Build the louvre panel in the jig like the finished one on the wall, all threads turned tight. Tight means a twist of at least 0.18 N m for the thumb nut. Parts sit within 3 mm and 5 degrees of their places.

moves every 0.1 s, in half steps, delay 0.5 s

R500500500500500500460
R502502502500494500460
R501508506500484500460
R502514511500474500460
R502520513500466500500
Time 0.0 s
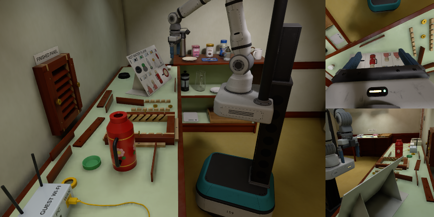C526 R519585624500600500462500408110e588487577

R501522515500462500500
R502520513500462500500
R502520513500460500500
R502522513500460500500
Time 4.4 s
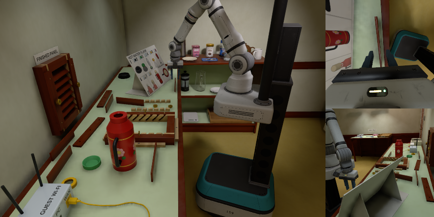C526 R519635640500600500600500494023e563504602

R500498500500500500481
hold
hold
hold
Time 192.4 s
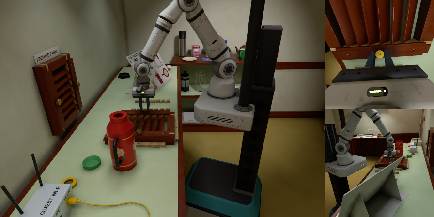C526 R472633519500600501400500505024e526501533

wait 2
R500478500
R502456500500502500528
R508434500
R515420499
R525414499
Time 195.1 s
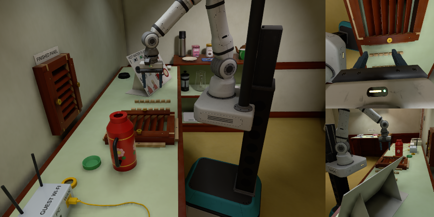C526 R484599519500600501400500506070e556487540

done
